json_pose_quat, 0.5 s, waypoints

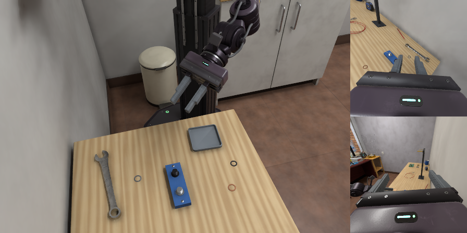R 472 45 428, 48 87 -7, 88 -48 6, 110. L 445 276 174, 90 -14 -42, -7 -98 18, 32. Camera 862 558 647, -56 -41 -72, -54 84 -7
{"right": {"position": [0.472, 0.045, 0.428], "rotation": [0.329, -0.619, -0.391, -0.597], "gripper": 0.110}, "left": {"position": [0.445, 0.276, 0.174], "rotation": [0.093, 0.841, 0.020, 0.532], "gripper": 0.032}}

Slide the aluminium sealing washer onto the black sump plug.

{"right": {"position": [0.473, 0.045, 0.428], "rotation": [0.329, -0.618, -0.392, -0.597]}, "left": {"position": [0.590, 0.218, 0.053], "rotation": [0.003, 0.905, 0.000, 0.425]}}
